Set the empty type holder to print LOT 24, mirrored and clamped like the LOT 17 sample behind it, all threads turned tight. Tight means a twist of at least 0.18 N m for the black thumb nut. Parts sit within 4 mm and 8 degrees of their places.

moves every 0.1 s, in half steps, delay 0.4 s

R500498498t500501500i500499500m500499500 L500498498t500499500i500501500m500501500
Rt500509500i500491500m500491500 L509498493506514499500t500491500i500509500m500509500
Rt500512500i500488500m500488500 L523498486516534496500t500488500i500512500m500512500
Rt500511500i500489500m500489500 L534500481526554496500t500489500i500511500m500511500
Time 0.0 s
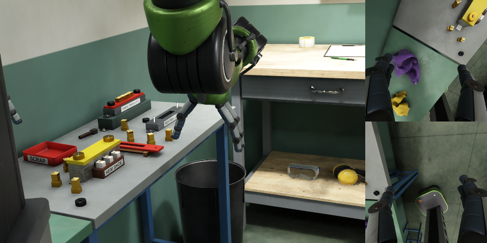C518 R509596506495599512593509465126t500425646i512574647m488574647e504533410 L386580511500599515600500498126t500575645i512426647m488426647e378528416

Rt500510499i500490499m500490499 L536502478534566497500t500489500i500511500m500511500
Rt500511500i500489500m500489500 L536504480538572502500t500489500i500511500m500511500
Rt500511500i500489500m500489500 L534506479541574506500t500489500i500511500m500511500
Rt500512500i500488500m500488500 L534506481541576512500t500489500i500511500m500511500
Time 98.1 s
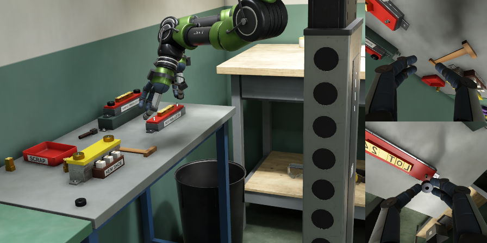C518 R491615685500600500483500599017t500483645i512516646m488518646e566539672 L467608611451585519515529406037t500527646i512473647m488474646e546538553

R494508497502498500500
R496508498
R498510500 L502498500500498500500
R500512500500500500500
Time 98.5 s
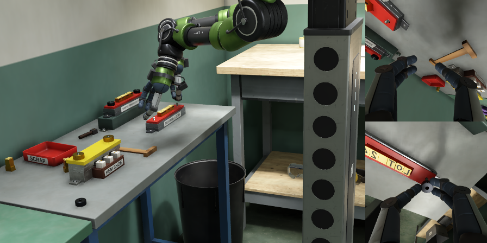C518 R489617684500600500483500599017t500483645i512516646m488518646e564538673 L467608611451585519515529406037t500527646i512473647m488474646e546538553

R502512500
R502512500
R504512498
hold
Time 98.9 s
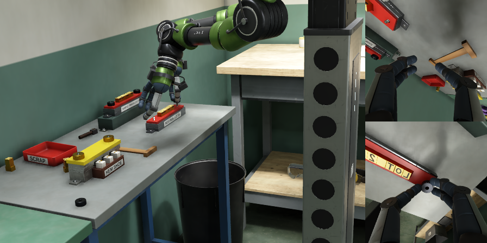C518 R488619684500600501482499598017t500483645i512516646m488518646e562538673 L467608611451585518515529406037t500527646i512473647m488474646e546538553

Rt500508498
R502502500t500509497i500494498m500492497
Rt500510496i500493498m500491497
Rt500511496m500490497
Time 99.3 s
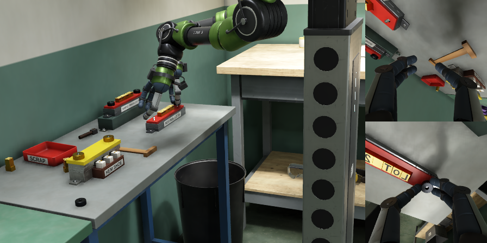C518 R488621684500600500482500598017t500482645i512516646m488517646e562538674 L467608611451585518516529406037t500527646i512473647m488474646e546538553

L500500498
L499498488506486497500
L495496472515464493500
L491494453523442490500
L490494439527430489500
L487496431526422494500
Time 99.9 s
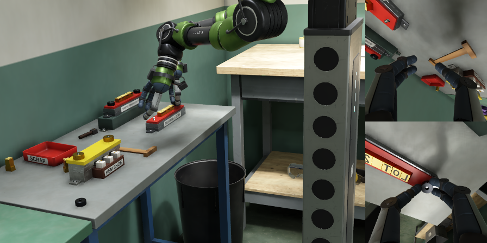C518 R488621684500600500482500598016t500483645i512515646m488517646e562538674 L467608611451585518516529406037t500527646i512473647m488474646e546538553

L487498425524418498500
L484498419522414504500
L484500415521414508500
L482502413519414512500
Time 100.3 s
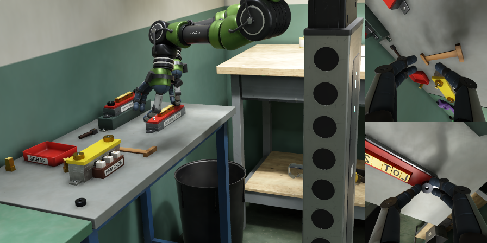C518 R488621684500600500482500598016t500483645i512515646m488517646e562538674 L465607603450586513547539421037t500527646i512473647m488474646e549538554

L479502412519414514500
L477504410520414516500
L477506408522414516500
L475508406526416516500
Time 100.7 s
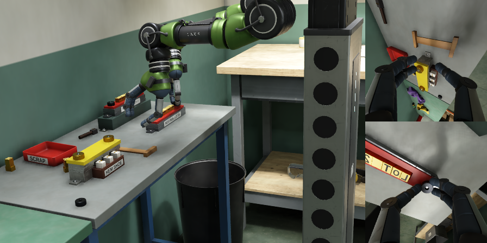C518 R488621684500600500482500598016t500483645i512515646m488517646e561538674 L462607589446584498577549458037t500527646i512473647m488474646e553538556

L473510404530418515500
L471510404532418515500
L469510405535420513500
L467510405539420510500
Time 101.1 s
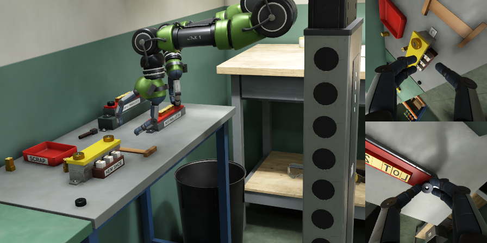C518 R488621684500600500482500598016t500483645i512515646m488517646e561538674 L458608573444580480581558506037t500527646i512473647m488474646e556537560

L467512405543422508500
L467514407545424504500
L467514409546424502500
L466514413548426497500
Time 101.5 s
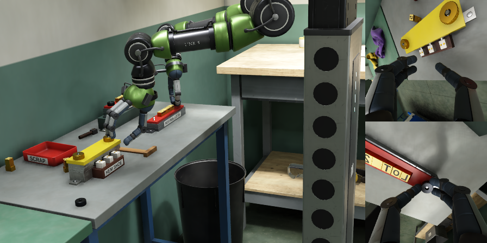C518 R488621684500600500482500598016t500483645i512515646m488517646e561538674 L453610557450581470562558553037t500527646i512473647m488474646e555538566

L464516415548426493500
L464516417545424490500
L466516417543424486500
L466518421541424484500
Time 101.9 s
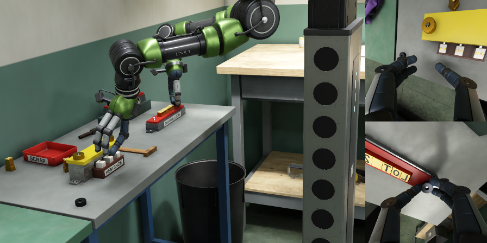C518 R488621684500600500482500598016t500483645i512515646m488517646e561538674 L447613541461588473528539587037t500527646i512473647m488474646e545539570

L467518423538424482500
L467520427532422481500
L469520433526422481500
L474520440520424482500
